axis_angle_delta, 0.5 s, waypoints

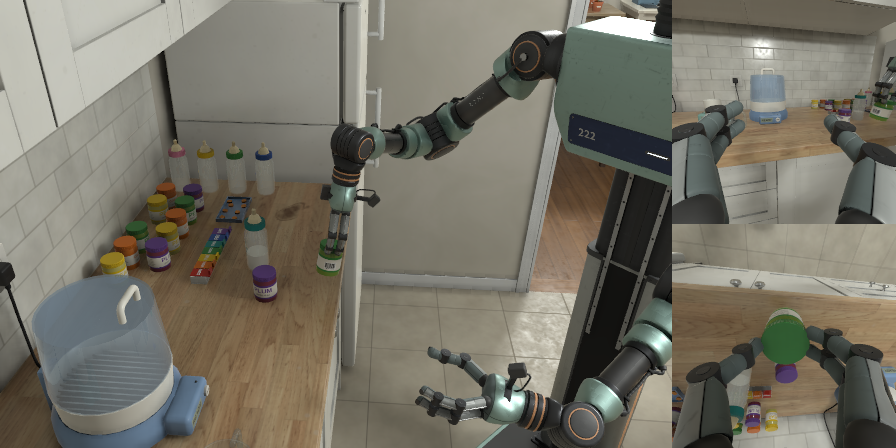R 485 -426 1048, 21 -3 -98, 59 80 10, 44, tips 0 -31 145, 12 31 146, -12 30 147. L 626 -1 1056, 55 -81 21, -82 -57 -5, 90, tips 0 54 145, 12 -52 147, -12 -53 147. Camera 1188 428 1753, -55 -66 -51, -77 64 0

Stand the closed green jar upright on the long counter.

right position: -6.0 -12.7 -2.3; rotation: -0.19 0.14 0.97 51.8; gripper: 3.0; thumb: 0.0 2.3 -0.7; index: 0.0 -1.8 -0.5; middle: 0.0 -2.0 -0.5
left position: 0.0 0.0 0.0; gripper: 9.0; thumb: 0.0 0.1 0.0; index: 0.0 0.0 0.0; middle: 0.0 0.0 -0.1
